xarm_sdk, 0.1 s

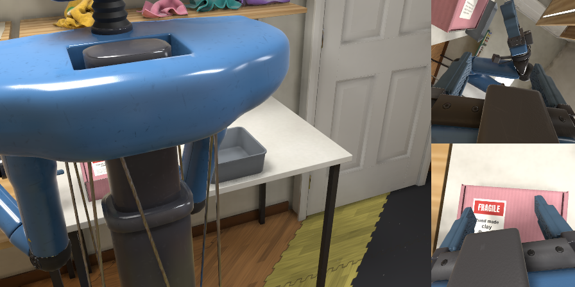R 468 -11 930, 64 17 -75, 25 -97 -1, 94. L 368 171 965, 19 -98 -8, 34 -1 94, 94. Base. Camera -826 118 1584, 82 -31 -48, -37 -93 -3
right.set_servo_cartesian([467.6, -11.0, 929.6, -179.6, -41.8, 14.3])
right.set_gripper_position(850)
left.set_servo_cartesian([367.9, 170.8, 965.0, 94.8, 19.3, 12.8])
left.set_gripper_position(850)
base.move(0.0, 0.0, 0.0)

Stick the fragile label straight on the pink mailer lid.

right.set_servo_cartesian([466.7, -11.1, 950.3, -179.6, -41.7, 14.3])
left.set_servo_cartesian([367.1, 170.6, 986.7, 94.8, 19.3, 12.8])
base.move(0.0, -0.2, 0.0)
